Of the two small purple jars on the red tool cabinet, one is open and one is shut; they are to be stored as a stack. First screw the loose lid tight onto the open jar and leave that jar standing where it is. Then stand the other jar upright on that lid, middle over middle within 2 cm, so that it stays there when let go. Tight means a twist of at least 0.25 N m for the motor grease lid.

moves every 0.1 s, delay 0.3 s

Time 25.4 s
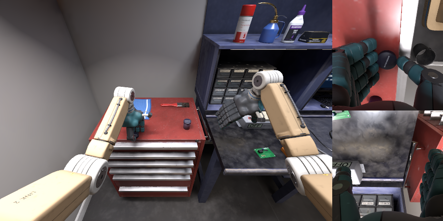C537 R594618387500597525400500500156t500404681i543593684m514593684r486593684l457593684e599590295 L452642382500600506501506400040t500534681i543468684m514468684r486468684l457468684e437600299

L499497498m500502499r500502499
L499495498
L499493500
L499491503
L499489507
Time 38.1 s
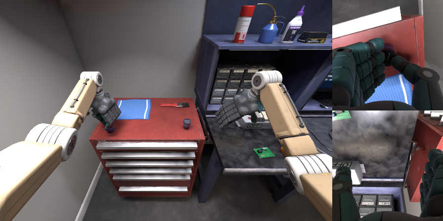C537 R594618388500597525400500500156t500404681i543593684m514593684r486593684l457593684e599590296 L412630395500600501403500526014t500522680i543483682m514483682r486483682l457483682e415577312

Lm500495503r500494503
Lm500495503
Lm500494503
L498516495500501502500r500494503
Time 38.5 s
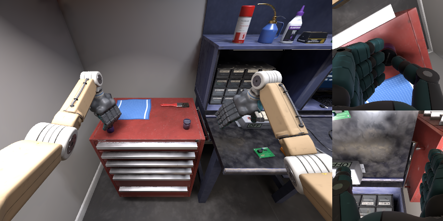C537 R594618388500597525400500500156t500404681i543593684m514593684r486593684l457593684e598590297 L412630395501600501410500543014t500522680i543482682m514482682r486482682l457482682e415576313

L498517495500505501500
L498518495500510499500r500494503
L498520495500514500500m500494503
L497521494500517501500
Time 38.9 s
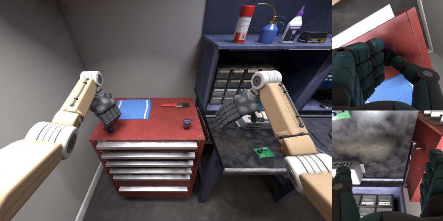C537 R594618388500597525400500500156t500404681i543593684m514593684r486593684l457593684e598590297 L412630395500600500410500544015t500522680i543482683m514482683r486482683l457482683e415576313

L497523494500519501500
L496525494500519501500
L496526494500519501500m500494504r500493504
L495527494500519501500
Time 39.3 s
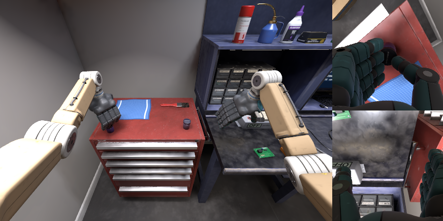C537 R594618388500597525400500500156t500404681i543593684m514593684r486593684l457593684e598590297 L412630396502600500422502563015t500522680i543482683m514482683r486482683l457482683e414575313

L495527493501517502500m500493504r500496503
L494527493501514502500r500499501
L493528493501508501500
Lr500499500
